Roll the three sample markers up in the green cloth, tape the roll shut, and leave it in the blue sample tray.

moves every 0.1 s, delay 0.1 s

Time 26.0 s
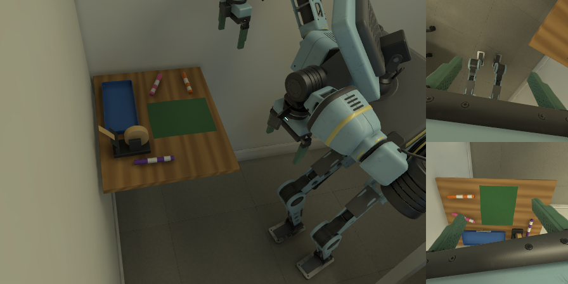C547 R526657508501600500550499414110e579616564 L562674410500600500450500586110e611632352

hold
B504501505
B514504518
B526509535
B538514550
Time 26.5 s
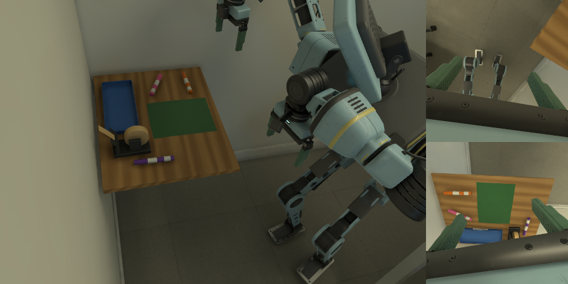C547 R523657502500600499553499415110e575616561 L562673405499600500447500585110e612632349

B546517560
B550519565
B549518565
B544516559
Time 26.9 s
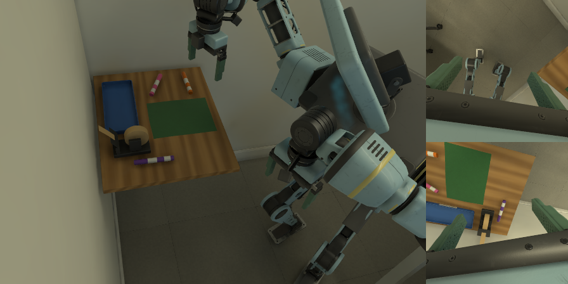C547 R504657459501600500568499427110e547616529 L560674371500600500432500573110e620632327

B537513549
B526509534
B512505517
hold
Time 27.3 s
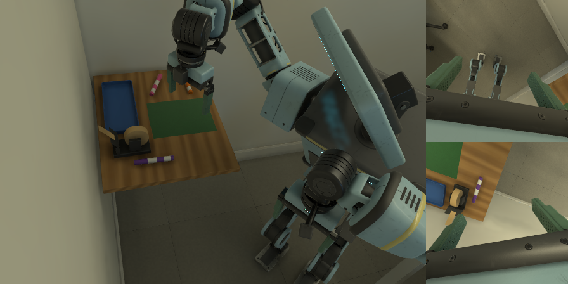C547 R496657426501600501577500436110e527616498 L563674346500600501423499564110e630632310

hold
hold
hold
hold
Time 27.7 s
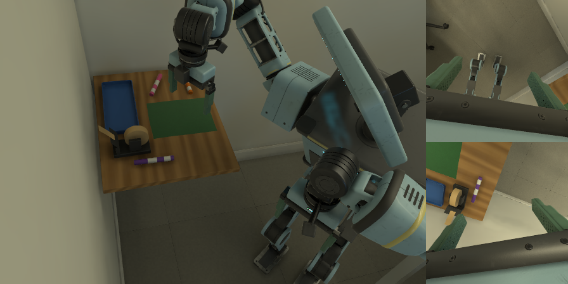C547 R497657427501600500577499436110e527616497 L564673348499600500423500564110e630632309

hold
hold
hold
hold
R498507501500492500496
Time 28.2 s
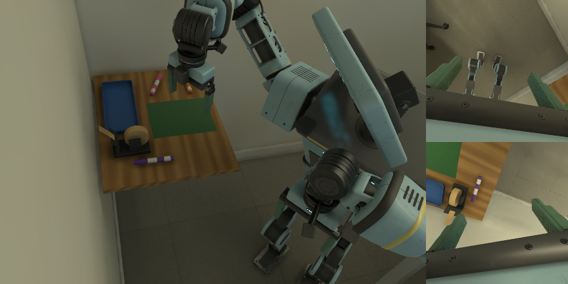C547 R497657427501600500577499436110e527616497 L564674347500600500423500564110e630632309

R496513503500484500492
R494517503500482499500
R494519503500482499496
R495520503500481499500
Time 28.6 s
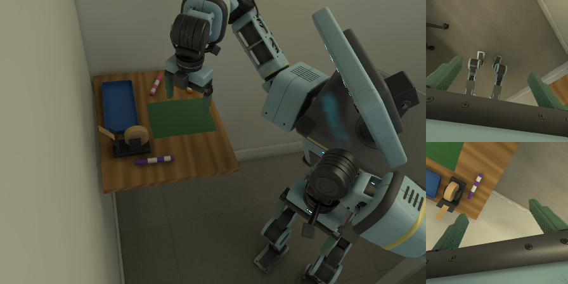C547 R496661428501600500586499449102e523621499 L564674347499600500423499564110e630632309

R495519504500481499496
R494519504500482499500
R494519503500482500496
R494519503500482500500
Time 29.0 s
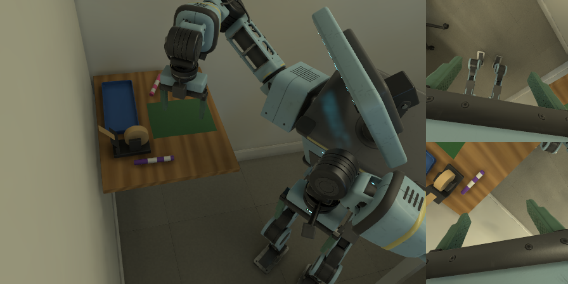C547 R493670429503600500597497478094e518630501 L564674347499600500423499564110e630632309

R495519504500482499496
R495520504500482499500
R495519503500482499496
R495519503500481499500
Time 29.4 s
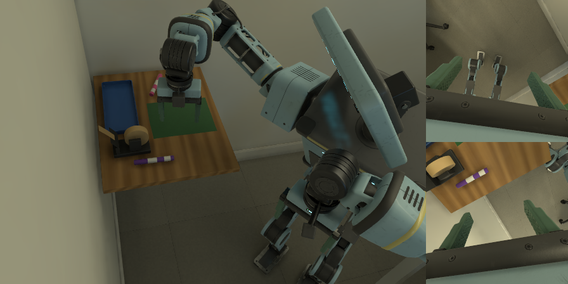C547 R491679431504600500600496505086e514639503 L564674347499600500423499564110e630632309

R495520503500481499496e496513502
R494520503500482500500e498510502
R495519504501482500496e499507502
R495519504501482499500e498510503
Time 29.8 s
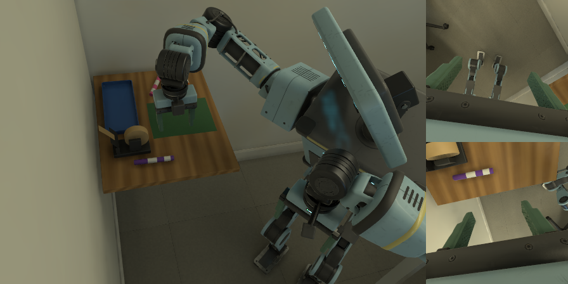C547 R488687432504600501594495533078e511645504 L564674347499600500423499564110e630632309

R494519503500482500496e497513502
R494519503500482500500e496516501
R495519504501481499496e497514502
R495519504501482499500
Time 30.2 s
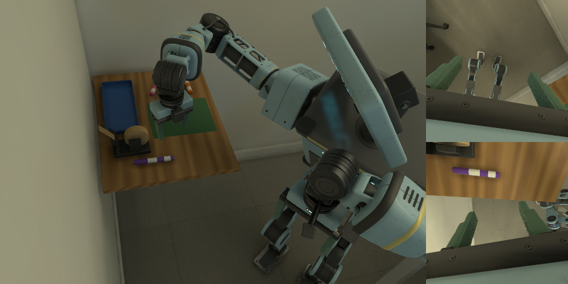C547 R486696434504600503582495558070e510651504 L564674347500600500423499564110e630633309

R495520503501482500496
R495520503501482500500
R495519503500482500496
R495519503500482500500
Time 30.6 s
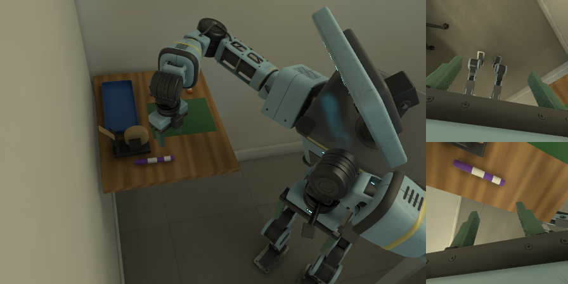C547 R484705435504600506562493578062e509655504 L564674347499600500423499564110e630632309

R495519504501482500496
R495520504501481499500
R495520503501481499496
R494519503501482500500
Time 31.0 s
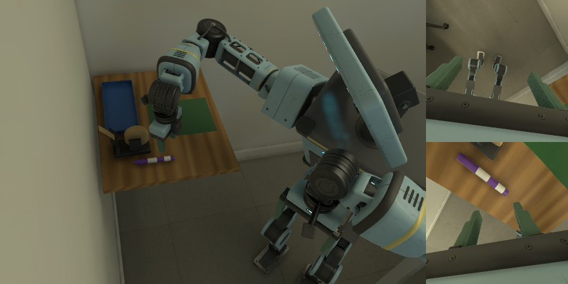C547 R482713437503600507538492592054e509656505 L564674347499600500423499564110e630632309

R494519503501482500496
R495519503501482500500
R495520503500482500496
R495520503500482500500
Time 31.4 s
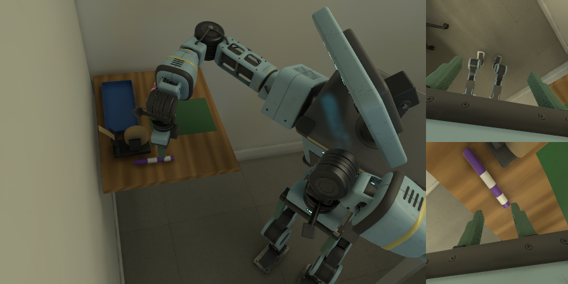C547 R479722438501600509511491599046e508658504 L564674347499600500423499564110e630632309

R494519503501482500500
R495516502501481500500
R497513502501483501500
R498507502500490501500
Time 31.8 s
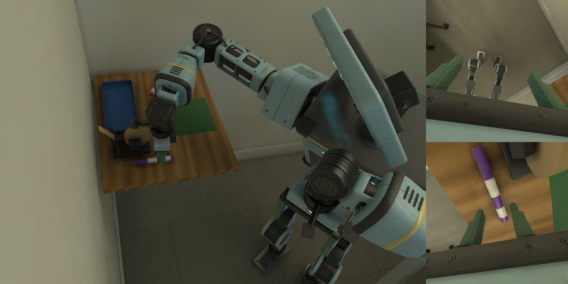C547 R477730439499599510483490598042e508659504 L564674347500600500423500564110e630632309

R499502500500496500500
R500500500
hold
R500500500
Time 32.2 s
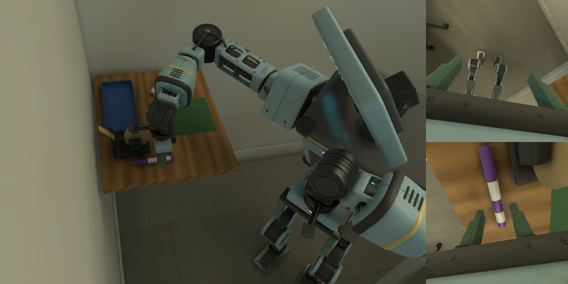C547 R477732440498599510474489596042e508659504 L564674347499600500423499564110e630632309

R500506501500502500500
R500512502
R500513502
R500511501499501500471
